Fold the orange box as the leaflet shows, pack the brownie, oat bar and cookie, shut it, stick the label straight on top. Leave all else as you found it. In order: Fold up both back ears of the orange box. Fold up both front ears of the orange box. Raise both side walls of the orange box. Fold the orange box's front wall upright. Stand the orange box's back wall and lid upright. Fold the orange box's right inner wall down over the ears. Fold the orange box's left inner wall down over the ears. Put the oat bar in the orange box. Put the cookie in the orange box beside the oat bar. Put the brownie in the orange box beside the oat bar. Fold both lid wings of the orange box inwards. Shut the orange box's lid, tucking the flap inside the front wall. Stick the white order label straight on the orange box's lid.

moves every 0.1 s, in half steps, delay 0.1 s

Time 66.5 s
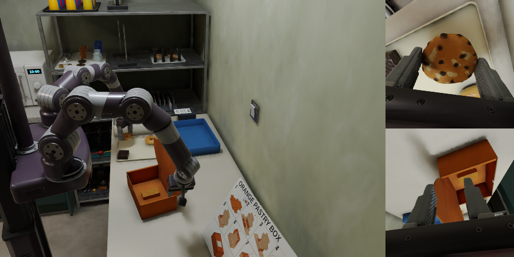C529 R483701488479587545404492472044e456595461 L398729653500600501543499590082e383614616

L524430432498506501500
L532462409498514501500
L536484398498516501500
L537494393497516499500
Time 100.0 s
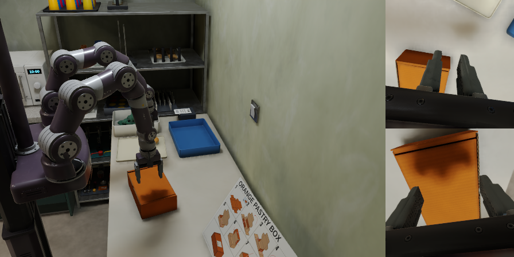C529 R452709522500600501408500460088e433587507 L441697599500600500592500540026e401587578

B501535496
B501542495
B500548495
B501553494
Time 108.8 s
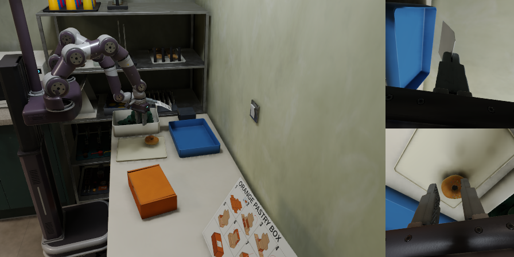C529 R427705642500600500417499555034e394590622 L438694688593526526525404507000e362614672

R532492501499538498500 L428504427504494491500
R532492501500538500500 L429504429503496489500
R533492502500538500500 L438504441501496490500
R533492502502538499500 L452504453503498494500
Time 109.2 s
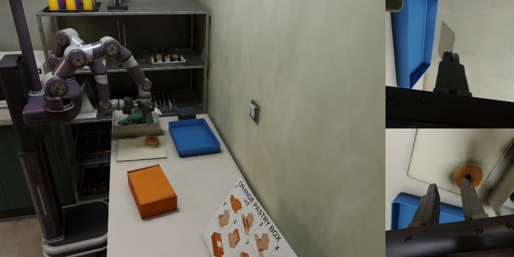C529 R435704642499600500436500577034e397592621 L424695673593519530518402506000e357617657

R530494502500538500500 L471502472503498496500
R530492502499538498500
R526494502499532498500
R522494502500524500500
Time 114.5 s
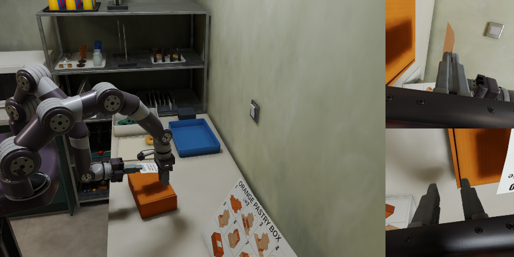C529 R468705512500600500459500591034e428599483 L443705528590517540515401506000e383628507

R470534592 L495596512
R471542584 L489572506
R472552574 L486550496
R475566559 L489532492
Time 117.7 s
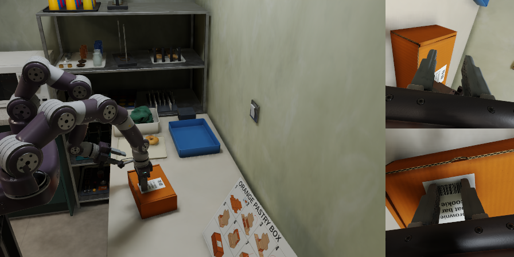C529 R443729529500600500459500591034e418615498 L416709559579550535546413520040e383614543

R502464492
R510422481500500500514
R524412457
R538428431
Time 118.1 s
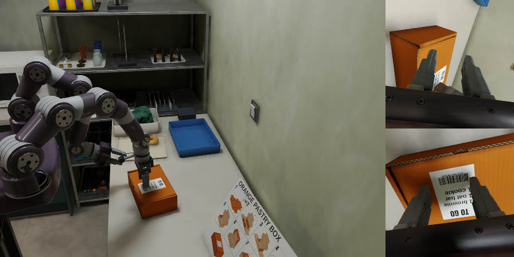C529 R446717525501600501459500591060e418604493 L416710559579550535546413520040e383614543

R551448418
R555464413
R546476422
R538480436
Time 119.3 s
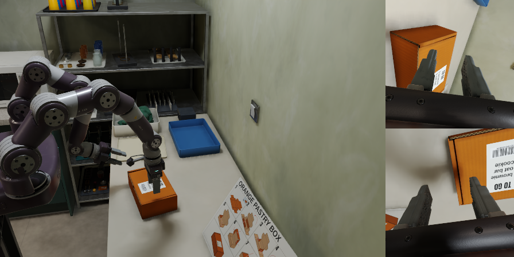C529 R460707504501600500459500591060e425594479 L416709559579550535546413520040e383614543

hold
hold
hold
hold
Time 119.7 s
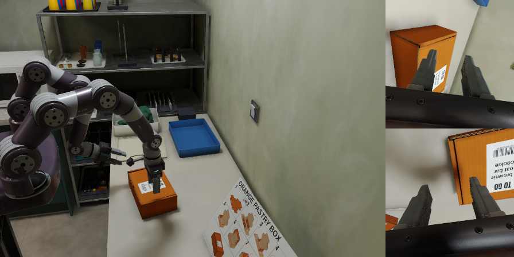C529 R460707504501600500459500591060e425594479 L416709559579550535546413520040e383614543

done
